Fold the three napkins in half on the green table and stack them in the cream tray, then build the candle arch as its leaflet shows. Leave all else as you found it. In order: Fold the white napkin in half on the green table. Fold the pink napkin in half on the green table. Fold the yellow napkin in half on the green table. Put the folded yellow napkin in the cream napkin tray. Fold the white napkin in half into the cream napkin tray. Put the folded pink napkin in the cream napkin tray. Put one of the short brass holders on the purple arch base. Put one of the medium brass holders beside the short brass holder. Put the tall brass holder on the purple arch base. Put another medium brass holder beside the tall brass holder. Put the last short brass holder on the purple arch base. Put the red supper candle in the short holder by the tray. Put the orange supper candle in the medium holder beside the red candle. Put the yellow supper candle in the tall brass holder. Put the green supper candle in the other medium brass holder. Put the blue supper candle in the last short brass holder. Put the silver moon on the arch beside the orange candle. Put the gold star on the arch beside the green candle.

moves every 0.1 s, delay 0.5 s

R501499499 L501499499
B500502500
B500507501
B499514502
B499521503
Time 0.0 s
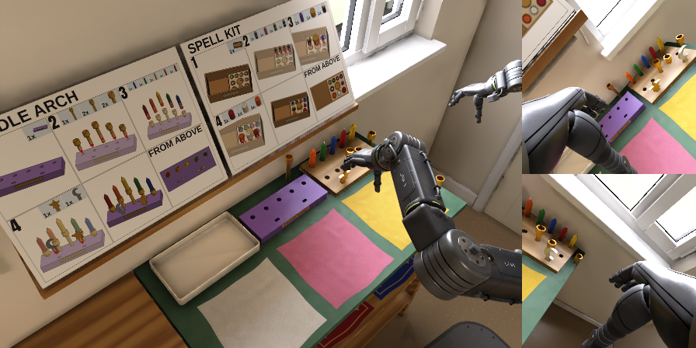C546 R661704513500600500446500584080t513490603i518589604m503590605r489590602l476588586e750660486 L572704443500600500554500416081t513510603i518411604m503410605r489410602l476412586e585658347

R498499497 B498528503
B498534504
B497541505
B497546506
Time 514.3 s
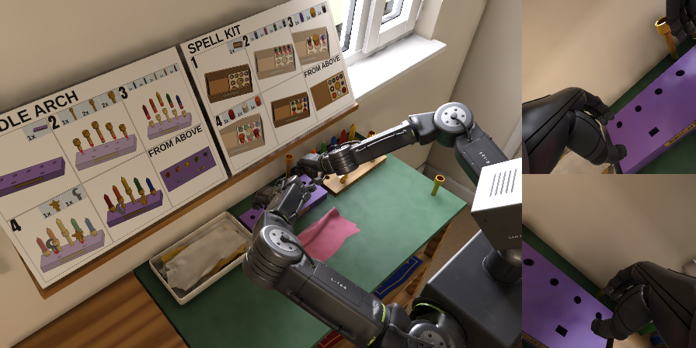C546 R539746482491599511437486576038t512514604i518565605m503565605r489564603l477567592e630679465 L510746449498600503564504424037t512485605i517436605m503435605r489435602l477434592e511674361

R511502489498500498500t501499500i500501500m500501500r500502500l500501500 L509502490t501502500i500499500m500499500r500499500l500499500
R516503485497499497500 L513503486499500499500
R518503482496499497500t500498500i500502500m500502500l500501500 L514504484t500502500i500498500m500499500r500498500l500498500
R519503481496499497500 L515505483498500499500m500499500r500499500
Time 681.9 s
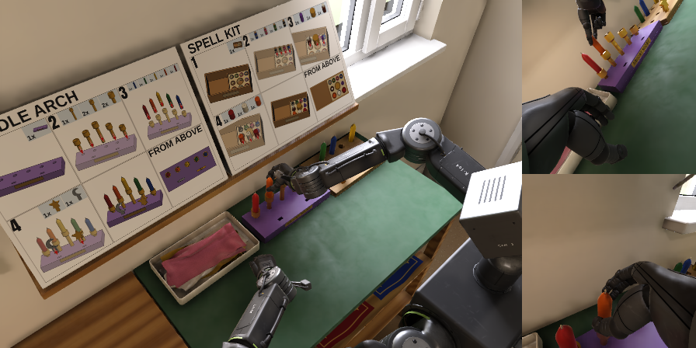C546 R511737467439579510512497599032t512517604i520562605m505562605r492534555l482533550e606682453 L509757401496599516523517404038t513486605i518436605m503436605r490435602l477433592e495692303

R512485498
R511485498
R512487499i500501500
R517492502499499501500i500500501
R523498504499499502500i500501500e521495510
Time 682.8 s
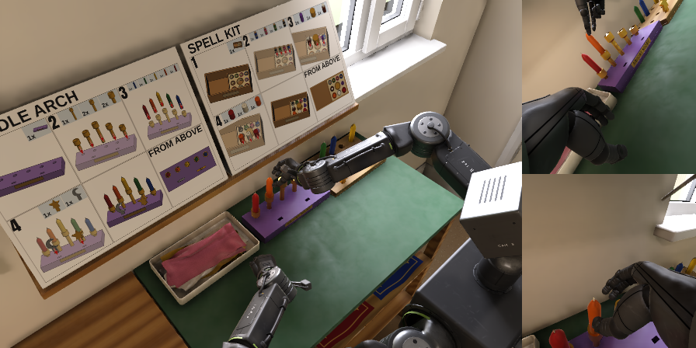C546 R516730467439579510512497599033t512517604i520562605m505562605r492534555l482533550e612678456 L509757401496599516523517404038t513486605i518436605m503436605r490435602l477433592e495692303

R531504511499498503500i500501500m500501500e534503512
R531503514499498503500i500501500m500501500e533502510
R530502518500499503500e534503509
R529501521500499503500e534505508
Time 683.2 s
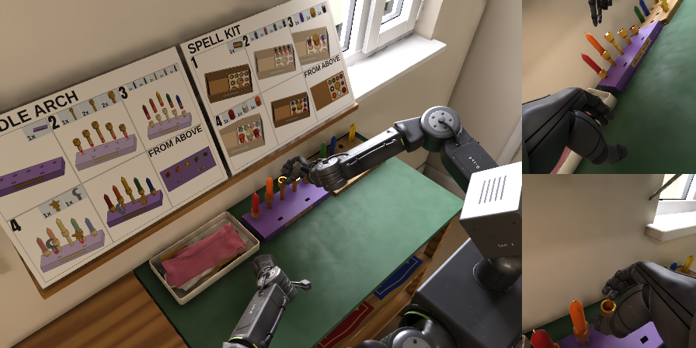C546 R524731469436577509511498599030t513519604i520561605m505561605r492534555l482533550e622677460 L509757401496599516523517404038t513486605i518436605m503436605r490435602l477433592e495692303

R528502523500499503500e534508507
R528501524500498503500e537515507
R529501525500499503500
R530501526500499503500
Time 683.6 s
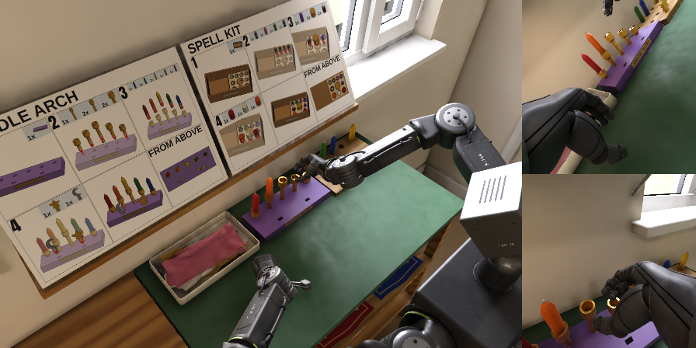C546 R533732472433574506509500600031t513518604i520561605m505562605r492534555l482533550e630678463 L509757401496599516523517404038t513486605i518436605m503436605r490435602l477433592e495692303

R531502527500499504500
R532501527500498504500
R533501528
R533501528500499503500e535506496
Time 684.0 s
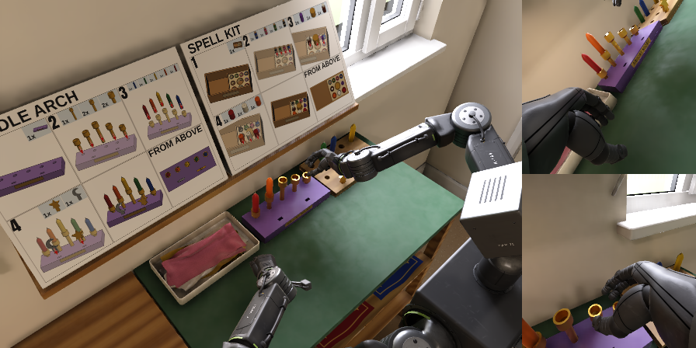C546 R542732480431572505508500600031t513518604i520561605m505562605r492534555l482533550e642680466 L509757401496599516523517404038t513486605i518436605m503436605r490435602l477433592e495692303

R533502529501499504500e532506495
R533502530501499504500e530506494
R533503530500498504500e529506493
R532503531500498503500
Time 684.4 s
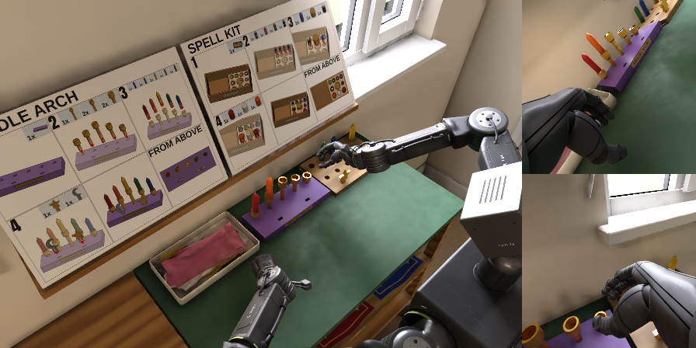C546 R553733490427569504506500600031t513518604i520561605m505562605r492534555l482533550e659686466 L509757401496599516523517404038t513486605i518436605m503436605r490435602l477433592e495692303

R531503532500498503500
R530503532
R530504532500499503500
R530504531500499503500
